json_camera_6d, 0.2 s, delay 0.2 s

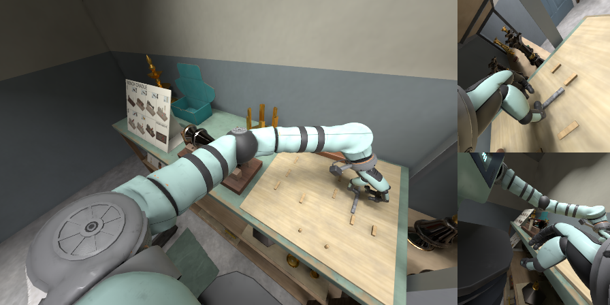R 212 332 267, -65 35 68, -27 -94 23, 30, tips 13 18 104, 18 60 105, 3 61 105. L 402 132 461, 12 70 71, -77 -38 51, 11, tips 14 -23 90, 14 -57 91, 5 -37 63. Base. Head 38 36. Camera 1313, -12 -70 -70
{"right": {"position": [0.212, 0.332, 0.267], "rotation": [-0.714, 0.038, -0.699, -0.272, -0.935, 0.227], "gripper": 0.030, "thumb": [0.013, 0.018, 0.104], "index": [0.018, 0.060, 0.105], "middle": [0.003, 0.061, 0.105]}, "left": {"position": [0.402, 0.132, 0.461], "rotation": [-0.626, 0.604, -0.493, -0.770, -0.383, 0.510], "gripper": 0.011, "thumb": [0.014, -0.023, 0.090], "index": [0.014, -0.057, 0.091], "middle": [0.005, -0.037, 0.063]}, "base": [0.000, 0.000, 0.000], "head": [0.671, 0.635]}

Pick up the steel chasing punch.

{"right": {"position": [0.212, 0.332, 0.267], "rotation": [-0.714, 0.038, -0.699, -0.273, -0.935, 0.228], "gripper": 0.030, "thumb": [0.013, 0.018, 0.104], "index": [0.018, 0.060, 0.105], "middle": [0.004, 0.061, 0.105]}, "left": {"position": [0.408, 0.158, 0.490], "rotation": [-0.626, 0.604, -0.493, -0.770, -0.383, 0.510], "gripper": 0.011, "thumb": [0.014, -0.022, 0.090], "index": [0.014, -0.056, 0.091], "middle": [0.004, -0.037, 0.062]}, "base": [0.000, 0.000, 0.000], "head": [0.670, 0.635]}
